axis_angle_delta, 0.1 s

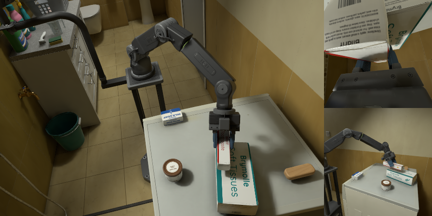R 619 210 986, 54 -20 -82, 35 94 -1, 41. Camera 1078 9 1635, -73 4 -68, 18 97 -14

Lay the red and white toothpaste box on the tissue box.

position: 4.6 0.8 -0.2; rotation: 0.03 -0.02 1.00 12.8; gripper: 3.5
